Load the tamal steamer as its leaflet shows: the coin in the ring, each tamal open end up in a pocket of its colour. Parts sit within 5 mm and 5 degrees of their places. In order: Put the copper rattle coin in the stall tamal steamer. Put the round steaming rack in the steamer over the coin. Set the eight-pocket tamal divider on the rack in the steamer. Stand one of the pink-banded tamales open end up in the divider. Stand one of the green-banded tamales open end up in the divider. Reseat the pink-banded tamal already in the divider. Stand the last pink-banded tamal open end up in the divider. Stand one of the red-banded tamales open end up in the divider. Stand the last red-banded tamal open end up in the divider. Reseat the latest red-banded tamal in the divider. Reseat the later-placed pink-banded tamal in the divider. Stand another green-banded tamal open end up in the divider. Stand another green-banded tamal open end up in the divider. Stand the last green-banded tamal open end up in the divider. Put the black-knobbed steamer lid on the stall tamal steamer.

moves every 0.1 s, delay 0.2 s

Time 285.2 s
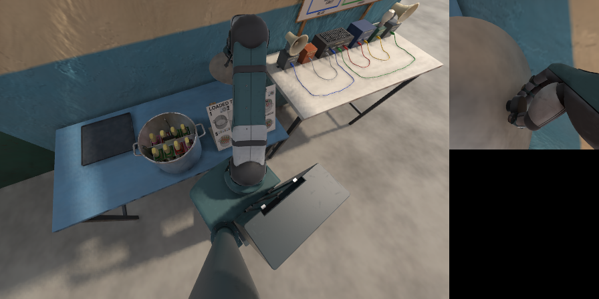C566 R515652461540587530441500581029t516521624i521566625m504564625e518559348 E464566

R451485474500491500500
R450491473500491500500
R449495472500491500500
R450498469499491500500
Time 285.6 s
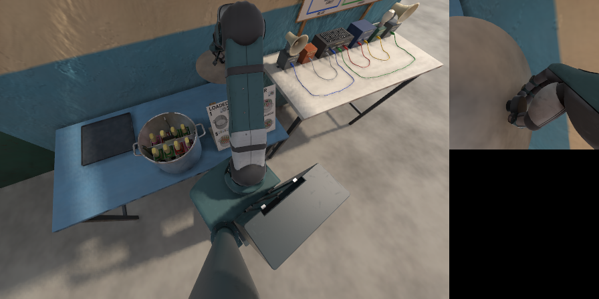C566 R499643452537587533433500575029t516521624i521566625m504564625e512551339 E464566

R453499466499491500500
R456499463500491500500
R457498460500490500500
R458499458500490500500
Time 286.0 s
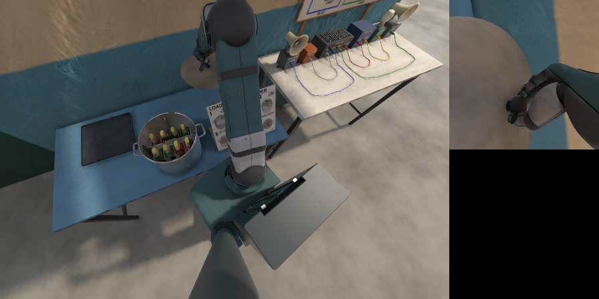C566 R477642439532587538423501564029t516521624i521566625m504564625e506546332 E464566

R460499457500491500500
R462499456500491501500
R464499454499490500500
R466499452499490500500
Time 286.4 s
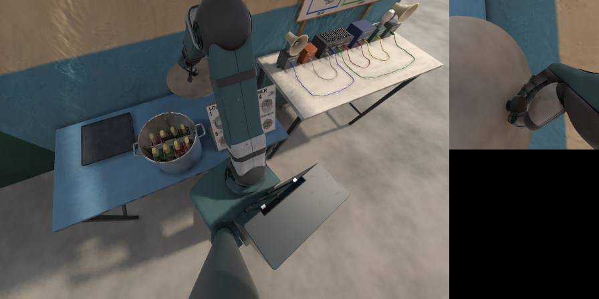C566 R460641422526586543415500552029t516521624i521566625m504564625e502542323 E464566

R468499451499490500500
R470499449500489500500
R472499448500489500500
R475499447500489500500t500523494i500483494m501494498
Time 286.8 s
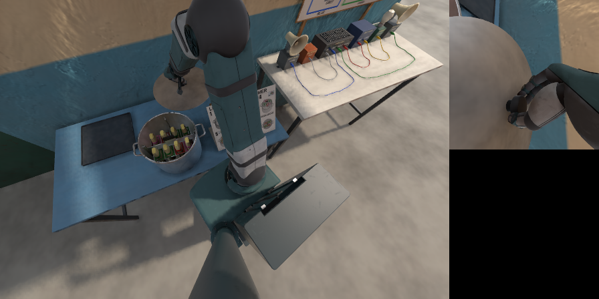C566 R446641403520587546408500539029t516521624i521566625m504564625e501538314 E464566

R478499445499489500500
R483500444499489500500
R487502443499489500500
R489506443499489500500
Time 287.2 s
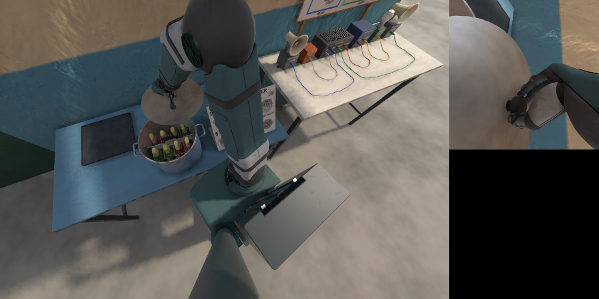C566 R436641382512586549403500524029t515521624i522566625m505565625e502534304 E464566

R490511444499489500500
R490518448500489501500
R491525454500490501500
R493529468499493500500
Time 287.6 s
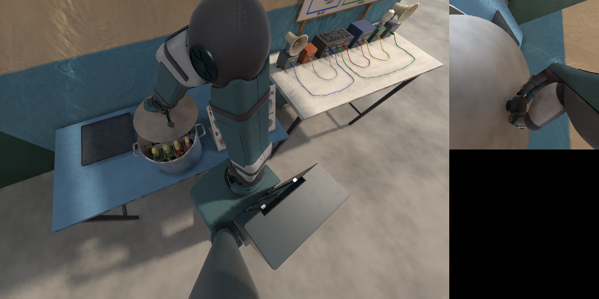C566 R431644359505587550400500508029t514521624i522566625m505565625e505532296 E464566

R496528482499496500500
R498517492
hold
Rt503523494
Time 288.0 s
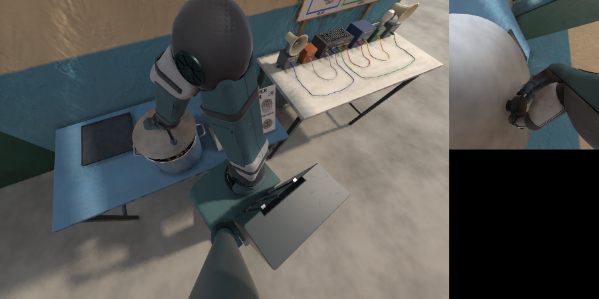C566 R428655346499587550400500498029t514521624i522566625m505565625e499534297 E464566

R500499499
R500500500
R500505500500499499500
R500509500
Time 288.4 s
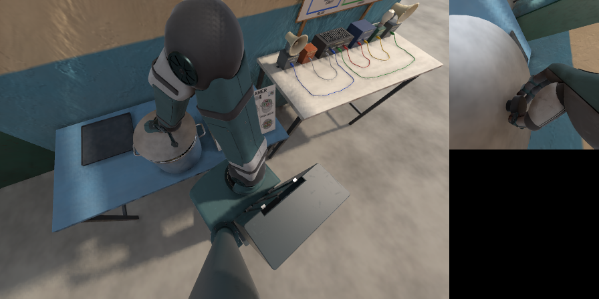C566 R428656345498587550400499498030t515521624i522566625m505565625e497534298 E464566

R500510500
R501509500
R501509499
R501508500
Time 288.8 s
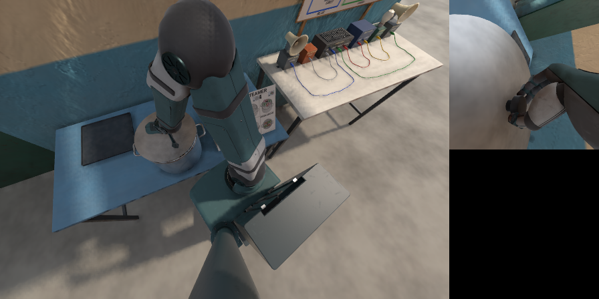C566 R428660345499587550400500497030t515520624i522566625m505565625e494535300 E464566

R500508500
R500507500
R501504500
R501501500
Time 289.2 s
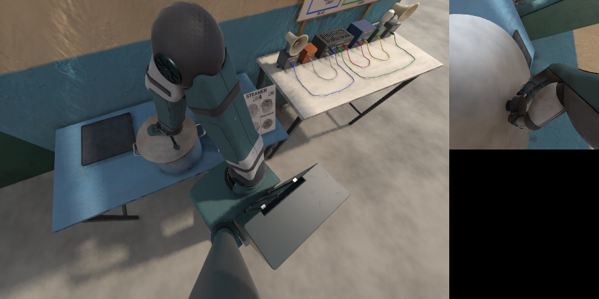C566 R428663345499587550400500497030t515520624i522566625m505565625e491537302 E464566

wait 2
Rt501512498i499491498m500497499
Rt500501500i500500501m500499500
Rt500498500i500502500m500502500
Rt500496500i500504500m500504500
Rt500491499i500512499m500510499
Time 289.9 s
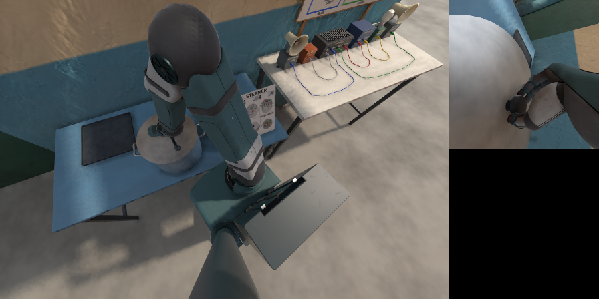C566 R428665345499587550400500497032t516519625i522567626m505565625e490538303 E464566

Rt500487499i500519499m500516500
Rt500493500i499513500m500515500
R500501500
hold
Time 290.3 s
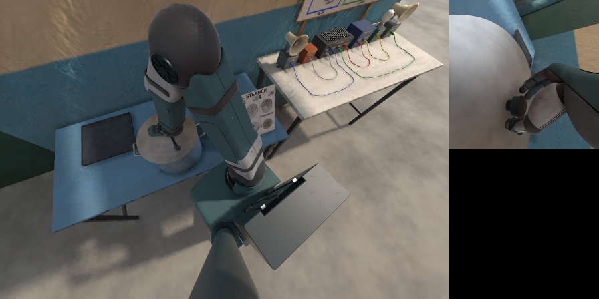C566 R428665345499587550400500497057t515508624i522582625m505579625e490538303 E464566

R500500500t500501500
hold
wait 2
R500491501
R500481501
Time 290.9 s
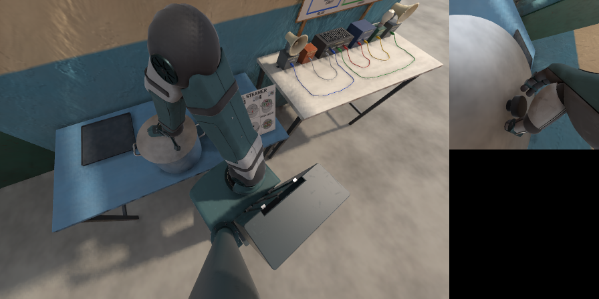C566 R428665345499587550400500497061t515508624i521585626m505585625e490538303 E464566

R501474499
R501471497
R501468492500499500500
R501466488500497500500
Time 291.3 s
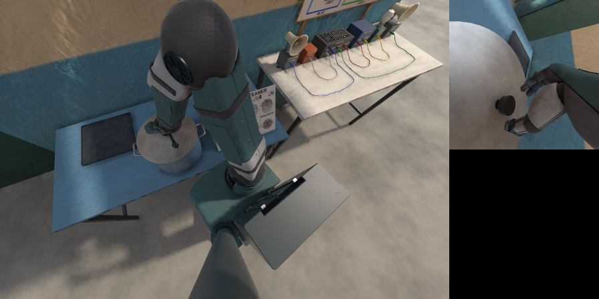C566 R428657344499587550400500497061t515509624i521585626m505585625e495535299 E464566

R501470486500497500500
R500478488500497500500
R500489494
R500497498
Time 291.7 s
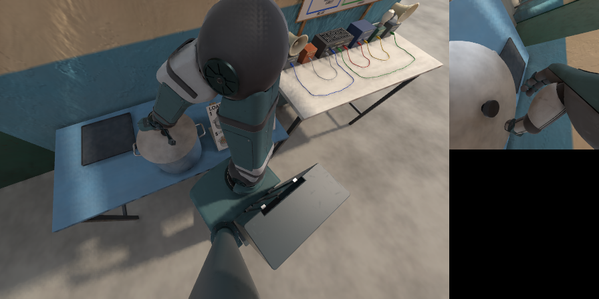C566 R428644340496586550400500493061t515509624i521585626m505585625e508531291 E464566

hold
hold
hold
hold
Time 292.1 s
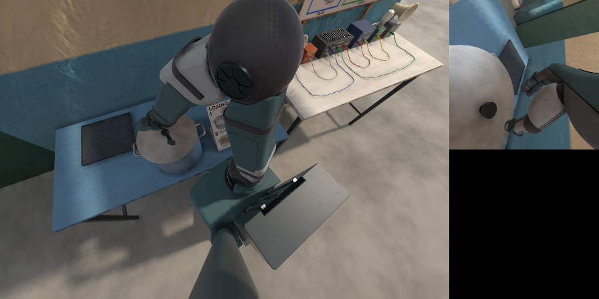C566 R428642339496586550400500492061t515509624i521585626m505585625e511530289 E464566

hold
hold
hold
hold
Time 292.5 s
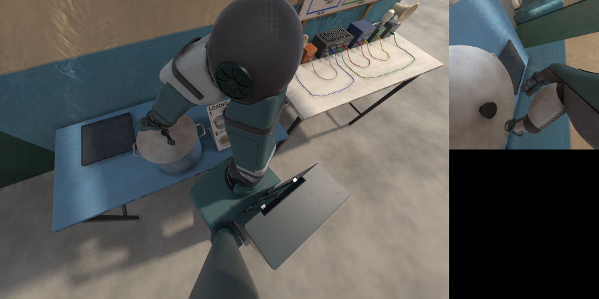C566 R428642339496586550400500492061t515509624i521585626m505585625e511530289 E464566

hold
hold
hold
hold
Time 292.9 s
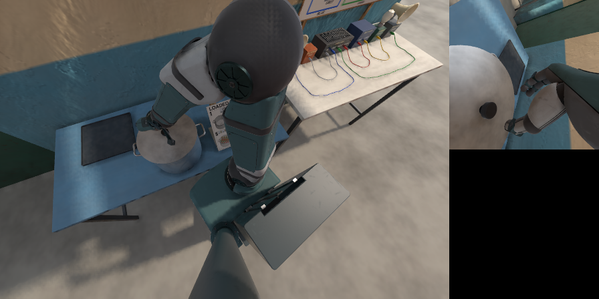C566 R428642339496586550400500492061t515509624i521585626m505585625e511530289 E464566

done
